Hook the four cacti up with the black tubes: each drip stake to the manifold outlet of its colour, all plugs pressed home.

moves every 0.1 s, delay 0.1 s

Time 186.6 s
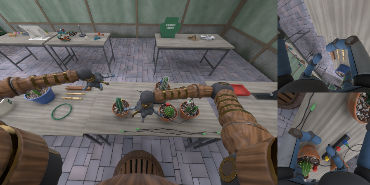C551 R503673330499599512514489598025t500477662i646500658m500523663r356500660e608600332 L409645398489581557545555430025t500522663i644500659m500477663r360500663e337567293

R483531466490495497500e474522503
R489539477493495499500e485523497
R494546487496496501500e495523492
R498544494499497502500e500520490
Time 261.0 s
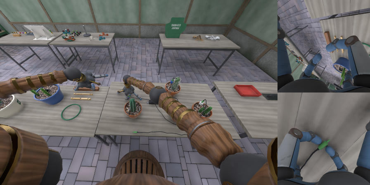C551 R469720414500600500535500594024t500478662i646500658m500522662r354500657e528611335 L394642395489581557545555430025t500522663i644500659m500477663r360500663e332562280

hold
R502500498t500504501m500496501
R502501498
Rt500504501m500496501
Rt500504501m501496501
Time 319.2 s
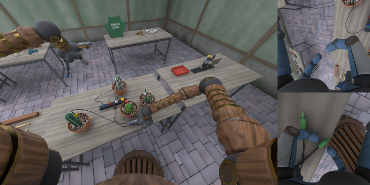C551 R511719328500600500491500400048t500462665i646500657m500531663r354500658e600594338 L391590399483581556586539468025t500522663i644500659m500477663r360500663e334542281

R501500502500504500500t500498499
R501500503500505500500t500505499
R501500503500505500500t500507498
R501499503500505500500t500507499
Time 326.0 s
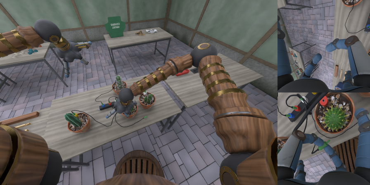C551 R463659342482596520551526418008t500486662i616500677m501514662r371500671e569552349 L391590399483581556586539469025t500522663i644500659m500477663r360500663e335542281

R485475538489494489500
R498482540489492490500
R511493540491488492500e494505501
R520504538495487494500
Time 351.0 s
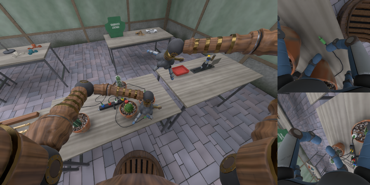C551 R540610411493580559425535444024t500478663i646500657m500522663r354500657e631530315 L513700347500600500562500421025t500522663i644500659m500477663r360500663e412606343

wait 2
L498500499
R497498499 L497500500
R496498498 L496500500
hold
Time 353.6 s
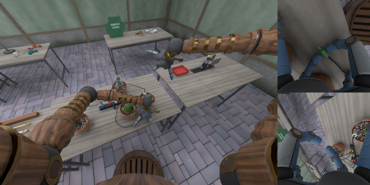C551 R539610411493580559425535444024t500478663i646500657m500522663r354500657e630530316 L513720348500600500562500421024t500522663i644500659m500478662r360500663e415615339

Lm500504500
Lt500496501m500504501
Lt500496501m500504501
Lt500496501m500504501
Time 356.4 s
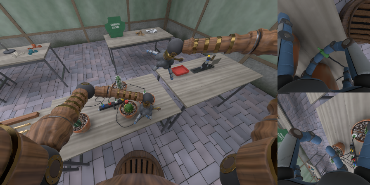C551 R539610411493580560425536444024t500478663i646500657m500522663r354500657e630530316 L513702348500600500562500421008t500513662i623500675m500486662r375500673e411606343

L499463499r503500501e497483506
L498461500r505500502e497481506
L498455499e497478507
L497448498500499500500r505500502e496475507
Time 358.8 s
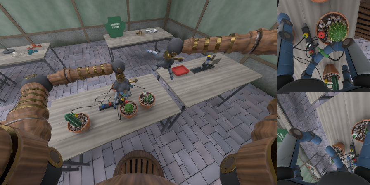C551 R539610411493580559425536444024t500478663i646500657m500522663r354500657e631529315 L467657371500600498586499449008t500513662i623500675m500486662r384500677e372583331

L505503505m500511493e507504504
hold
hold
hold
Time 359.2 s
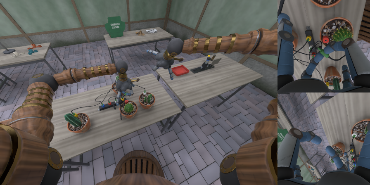C551 R539610411493580560425536444024t500478663i646500657m500522663r354500657e631529316 L469658375500600500586500450008t500514662i623500675m500486662r384500677e374584333

hold
hold
L501499499
hold
hold
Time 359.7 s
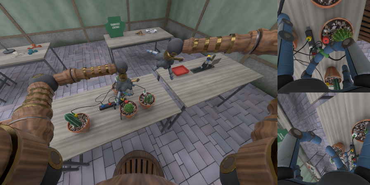C551 R539610411493580559425536444024t500478663i646500657m500522663r354500657e631529316 L469658375500600500586500450008t500514662i623500675m500486662r384500677e374584333

L502507502
L504517506t500494496m500509494
L504530506t500495497m500508495e509516502
L503538503m500507495e508519500
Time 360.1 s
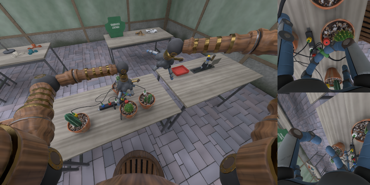C551 R539610411493580560425536444024t500478663i646500657m500522663r354500657e631529316 L471664377500600500586500450008t500514662i623500675m499486662r384500677e376588333

L501536501t500496497e506520498
L500528499m501506496e504515498
L500519499t500496497e503509499
L500512499
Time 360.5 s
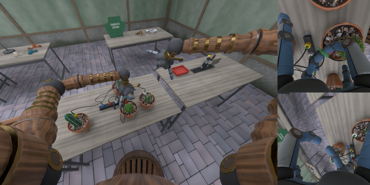C551 R539610411493580559425536444024t500478663i646500657m500522663r354500657e631529316 L471678377500600499586500450008t500514662i623500675m499486662r384500677e378595332

L500509499
L500508499m500505496
L500508499t500496498
L499508498m500505497
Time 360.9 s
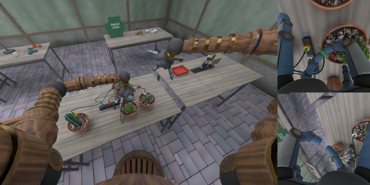C551 R539610411493580560425536444024t500478663i646500657m500522663r354500657e631529316 L471682378500600500586500450008t500514662i623500675m500486662r384500677e379597332

L499506497
L498503497
Lt500497497m500505497
Lt500496497i507500496m499505497r499500500
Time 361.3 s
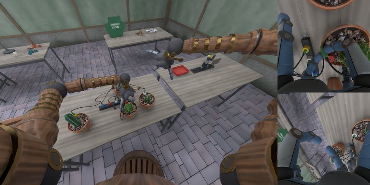C551 R539610411493580559425536444024t500478663i646500657m500522663r354500657e631529316 L471685377500600500586500450009t500514663i623500675m500486662r384500677e378598331

Lr500501500
Li506500496
Lr501500500
hold
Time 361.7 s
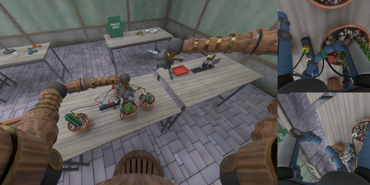C551 R539610411493580559425536444024t500478663i646500657m500522663r354500657e631529316 L471685377500600500586500450009t500514663i627500673m500486662r384500677e378598331

hold
Lm499506497
Lt500491493i507500495m499513491r494500498
Lt500485487m499522482
Lt500482485i506500496m499525478r498500499
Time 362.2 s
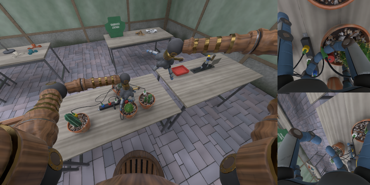C551 R539610411493580559425536444024t500478663i646500657m500522663r354500657e631529316 L471685377500600500586500450008t500514662i626500673m500486662r381500676e378598331

Li504500497m499525478r503500501
hold
Li503500498r503500501
L499496499
L500492500
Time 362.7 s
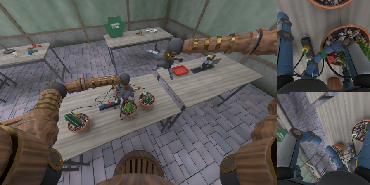C551 R539610411493580559425536444024t500478663i646500657m500522663r354500657e631529316 L471685377500600500586500450007t500513662i625500674m500486662r383500676e378598331

L500483500498497500500
L499474499495494500500e504488507
L497475496489489502500
L495482492482483504500
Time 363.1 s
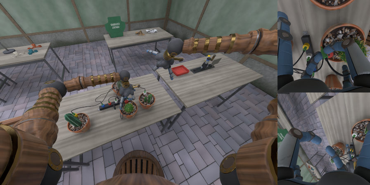C551 R539610411493580560425536444024t500478663i646500657m500522663r354500657e631529316 L471676377499600494590498456007t500513662i627500673m500486662r384500676e379594334

L495492489479480506500i502500498m500526477r501500501
L494499489479481507500
L495503491483485507500
L497504494490490505500e515503507
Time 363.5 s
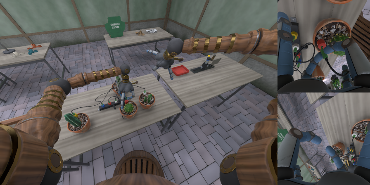C551 R539610411493580559425536444024t500478663i646500657m500522663r354500657e631529316 L468674372497593465599497483007t500513662i624500674m500486662r384500677e386596337

L498503496495496503500e509501504
Le506500503
hold
hold
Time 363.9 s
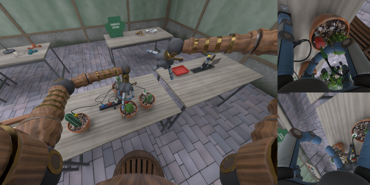C551 R539610411493580560425536444024t500478663i646500657m500522663r354500657e631529316 L468675370496591458599500489007t500513662i623500675m500486662r385500677e388596337

L500501499
L500503500t500478480m500532469
L500504499m500533467
L500503499t500477479
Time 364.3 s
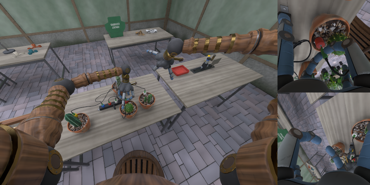C551 R539610411493580559425536444024t500478663i646500657m500522663r354500657e631529316 L468676371495591458599500489007t500513662i623500675m500486662r385500677e388597337

L499503499
L499503499
L499503499
L500503500
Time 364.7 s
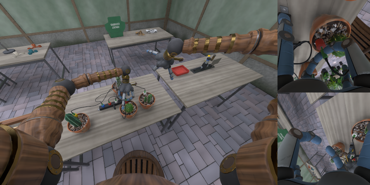C551 R539610411493580560425536444024t500478663i646500657m500522663r354500657e631529316 L468677371495591458599500489007t500513662i623500675m500486662r385500677e388598337

hold
hold
hold
L500503500
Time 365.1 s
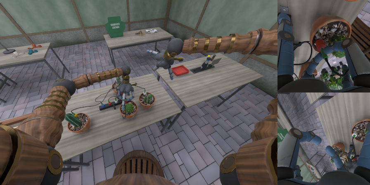C551 R539610411493580560425536444024t500478663i646500657m500522663r354500657e631530316 L468678371495591458599500489007t500512662i623500675m498486662r385500677e389598338

L500505500
L500506500
L500506499
L500506499
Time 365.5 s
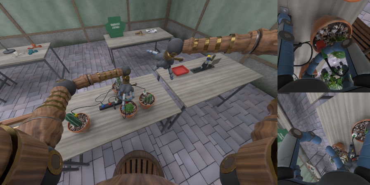C551 R539610411493580560425536444024t500478663i646500657m500522663r354500657e631530316 L468679371495591458599500489007t500512662i623500675m498485662r385500677e389599338

L500507499
L500506499500499500500
hold
L500503499
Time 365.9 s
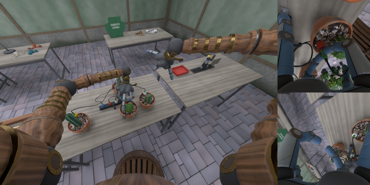C551 R539610411493580560425536444024t500478663i646500657m500522663r354500657e631530317 L468679372496591458599500490007t500512661i623500675m497485662r385500677e389599338

L500501499
hold
hold
L500501499
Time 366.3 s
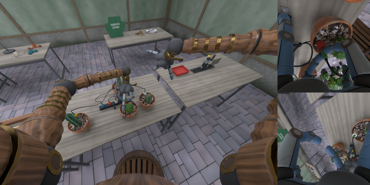C551 R539610411493580559425536444024t500478663i646500657m500522663r354500657e631530316 L468679371496591458599500490007t500512662i623500675m497485662r385500677e389599337

hold
Li506500497r499500500
L500500499t500484486m503527476r492500496
L500499499t500496495i512500492m503511491r483500491
Lt500505501i515500489m503497500r476500485
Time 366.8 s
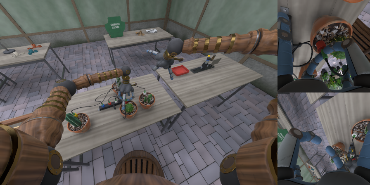C551 R539610411493580560425536444024t500478663i646500657m500522663r354500657e631529316 L468679371496591458599500490007t500513662i627500672m497486662r381500676e389599337

L500497500t500506501m503495500r479500486
L500492499t500506501m503494501r487500490
L499488498i505500496r492500493e500492503
L498487497t500501501i505500496m500499501
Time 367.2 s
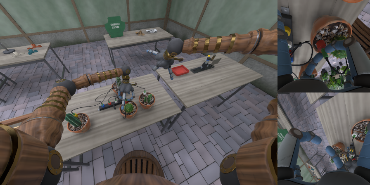C551 R539610411493580559425536444024t500478663i646500657m500522663r354500657e631529316 L468677371496591458599500490018t500519663i638500665m501481662r357500661e388597337

L498488498t500499500i505500496
Li505500495m499501500
L500498499i504500496
Li504500496
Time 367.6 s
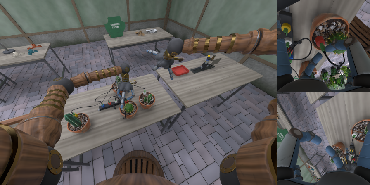C551 R539610411493580560425536444024t500478663i646500657m500522663r354500657e631529316 L467673371496591458599500490019t500519663i642500661m500481663r354500657e388595338

hold
Lt500497500i505500496m500503500
L501499498t500495500m500505500
L501498497m500505500
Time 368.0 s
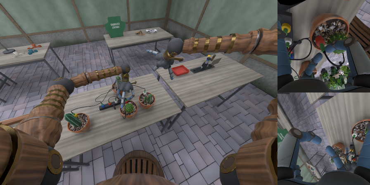C551 R539610411493580559425536444024t500478663i646500657m500522663r354500657e631529316 L468673371496591458599500490014t500516663i645500659m500483663r354500657e388595338

Lt500495500m500505500
L500499499t500495500m500505500
Lt500495500m500505500
Lt500496496i499500501m500508494r501500501
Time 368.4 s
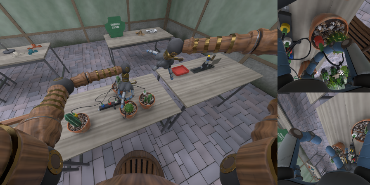C551 R539610411493580560425536444024t500478663i646500657m500522663r354500657e631529316 L468673371496591458599500490006t500512664i646500658m500486665r354500657e388595338

Lt500487487i496500504m500522480r506500505
Lt500479478i493500506m500532465r507500506
Lt500476476i492500507m500534462r508500506
Lt500475476i492500506m500535462r508500506
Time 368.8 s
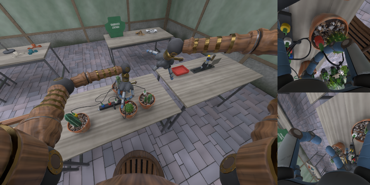C551 R539610411493580559425536444024t500478663i646500657m500522663r354500657e631529316 L468673371496591458599500490006t500513663i640500663m500487664r360500663e388595338

Li492500506r508500506
Li492500506m500536462r508500505
Li492500505r508500505
Li493500504r508500505
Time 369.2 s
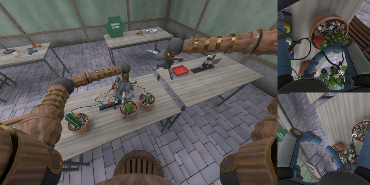C551 R539610411493580560425536444024t500478663i646500657m500522663r354500657e631529316 L468673371496591458599500490006t500512663i631500670m500486664r370500669e388595338

L499502500i497500502r508500505
L499504500i495500503r509500505
L499507500i494500503r508500504
L499511499i497500502r506500503
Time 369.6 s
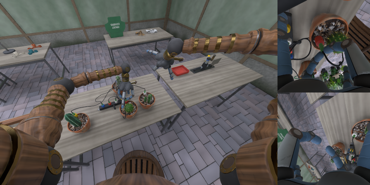C551 R539610411493580560425536444024t500478663i646500657m500522663r354500657e631529316 L468673372496591458599500490006t500512663i624500674m500486664r380500675e388596338

L499514498i498500501r505500502
L499516498i498500501r503500501
L499515499t500476477i499500500
Li499500500
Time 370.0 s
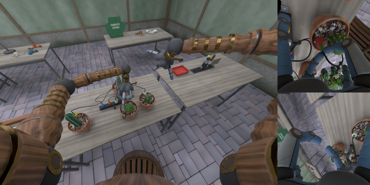C551 R539610412493580560425536444024t500478663i646500657m500522663r354500657e631530317 L468675372496591458599500489007t500512662i621500675m499486663r385500677e389597339

Li498500501
L498508501
L497502501t500476478i497500501
L497501501
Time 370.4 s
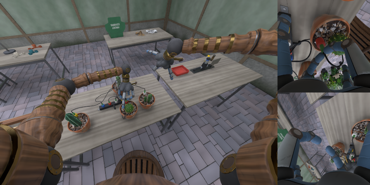C551 R539610412493580559425535444024t500478663i646500657m500522663r354500657e630530317 L468675371496590458599500489006t500512663i619500676m497486664r385500677e388597338

hold
Li498500501
hold
hold
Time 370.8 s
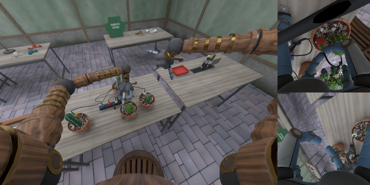C551 R539610411493580560425536444024t500478663i646500657m500522663r354500657e631529316 L468674371496590458599500490006t500512663i617500677m497486664r385500677e388597338

L498499501t500479481m503532468
L498497501t500491493m501516488
Lt500500499i501500500m500499500
Lt500501499
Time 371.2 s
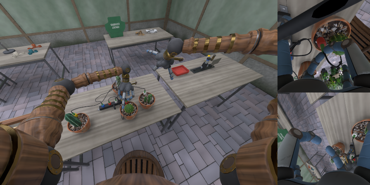C551 R539610411493580559425535444024t500478663i646500657m500522663r354500657e631529316 L468674370496590457599500490006t500513664i616500677m496487664r385500677e388597338

Lt500502499m501497500
Lt500505500i508500496m501494500r491500496
L499499499t500510500i515500491m502490499r481500489
Li516500490m502492499r480500488
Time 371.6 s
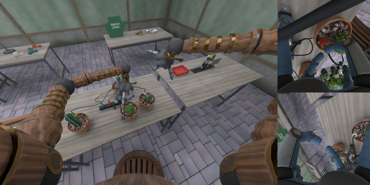C551 R539610411493580559425536444024t500478663i646500657m500522663r354500657e631529316 L468674371496591458599500490016t500518662i624500674m497482663r377500673e388597337

L499499499i515500490m502494500r481500488
Li515500489r486500490
Li512500491m501499500r491500493
Lm501500500
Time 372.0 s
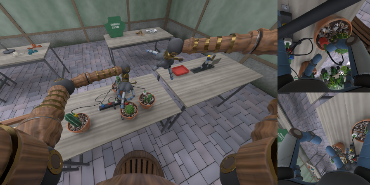C551 R539610411493580560425536444024t500478663i646500657m500522663r354500657e631529316 L467674371496591458599500490027t500523662i642500661m499476663r358500661e388596337

Li503500497r496500496
Li501500499r496500496
L500498499t500502501i501500499m500498500
L500496499i504500497r495500496
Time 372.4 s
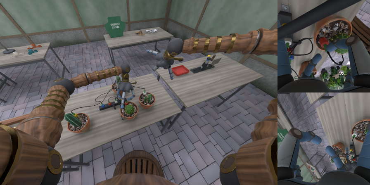C551 R539610411493580560425536444024t500478663i646500657m500522663r354500657e631529316 L467674371496591458599500490028t500524663i643500660m500476663r357500661e388596337

L499490499t500502500e501492503
L499484500500501500500t500501500i502500498r497500497
L500475500501502499500e500484505
L501465501501504498500e499469508
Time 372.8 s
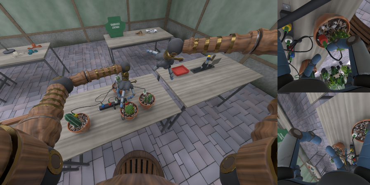C551 R539610411493580559425536444024t500478663i646500657m500522663r354500657e631529316 L467667371495591458599500488031t500526663i647500657m500475663r354500657e387592338

L500456502502507497500e498463508
L500453502502511495500e496469504
L500454502504517492500
L499458502506523490500e493472500
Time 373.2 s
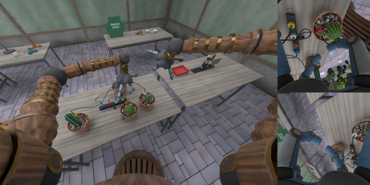C551 R539610411493580559425536444024t500478663i646500657m500522663r354500657e631529316 L468648373496593464595493471031t500526663i646500657m500475663r354500657e384577340

L499465502507527489500e492467499
L499473501507531489500e492479497
L499481501508532489500e491493495
L499487501509533490500i499500500e490499494
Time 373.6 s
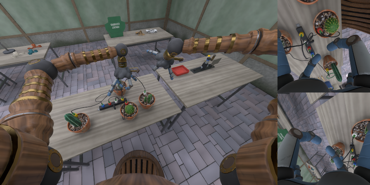C551 R539610411493580560425536444024t500478663i646500657m500522663r354500657e631530316 L467636374498597476570484431031t500526663i646500657m500475663r354500657e379568338

L499491501509533491500e492500495
L499493500509534493500e492500495
L499495500510534494500i501500499e491500494
L500497500510534495500i501500500
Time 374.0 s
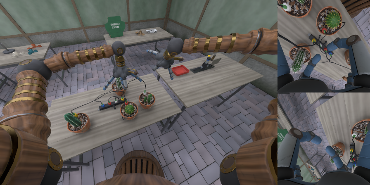C551 R539609411493580559425535444024t500478663i646500657m500522663r354500657e631529316 L467632376501600491524491403031t500526663i645500658m500475663r354500657e374566335

L499498500510534497500
L500500500511534498500e492503494
L499500500511534499500
L499501500511534501500e490498493
